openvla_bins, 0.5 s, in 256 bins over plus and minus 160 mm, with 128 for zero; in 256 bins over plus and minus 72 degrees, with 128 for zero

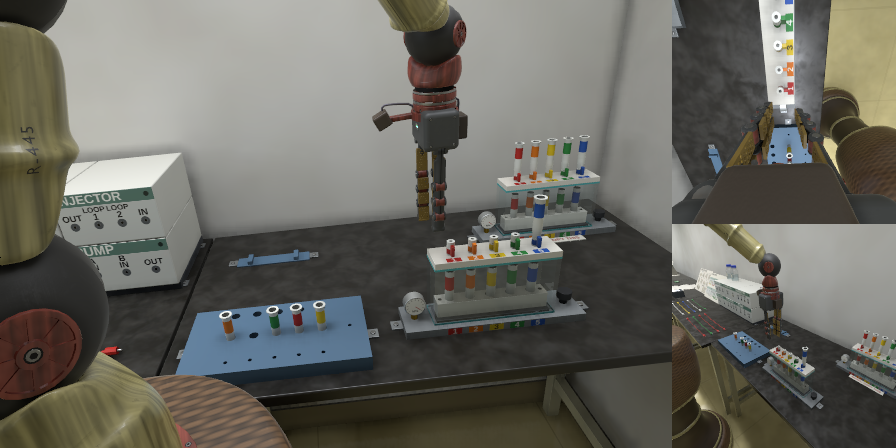R 164 -17 756, 10 89 44, 6 43 -90, 35. Base. Camera 1352, -9 -90 -43

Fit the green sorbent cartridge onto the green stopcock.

41 165 136 128 128 128 67 128 128 128
